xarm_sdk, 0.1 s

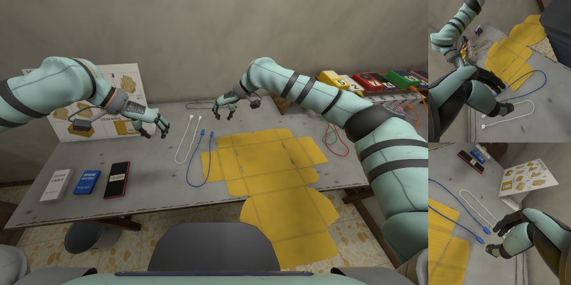R 533 -37 144, -1 -1 -100, 20 98 -1, 26, tips 13 20 105, 20 58 106, 6 59 105. L 394 176 204, 1 0 -100, -15 99 0, 30, tips 13 -18 105, 20 -60 105, 5 -61 106. Base. Head 0 48. Camera 123 1 535, 59 0 -81, 0 -100 0
right.set_servo_cartesian([533.1, -37.4, 143.7, -179.6, -0.4, 168.5])
right.set_gripper_position(273)
right.move_thumb(13.3, 20.0, 104.6)
right.move_index(20.3, 58.2, 105.7)
right.move_middle(5.6, 58.7, 105.1)
left.set_servo_cartesian([394.3, 175.9, 203.8, -179.8, 0.3, -171.5])
left.set_gripper_position(317)
left.move_thumb(12.8, -17.9, 104.6)
left.move_index(19.9, -60.4, 105.2)
left.move_middle(5.3, -60.7, 105.6)
base.move(0.0, 0.0, 0.0)
head.move(-0.1, 48.1)

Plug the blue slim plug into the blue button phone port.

right.set_servo_cartesian([555.9, -8.4, 112.8, -180.0, 0.2, 168.1])
right.move_thumb(13.0, 19.2, 104.6)
right.move_index(20.3, 58.1, 105.7)
left.set_servo_cartesian([390.9, 182.6, 200.3, -179.7, 0.2, -174.8])
left.move_thumb(12.9, -17.7, 104.6)
left.move_index(20.5, -60.2, 105.9)
left.move_middle(4.5, -60.4, 105.0)
base.move(0.2, 0.1, 0.0)
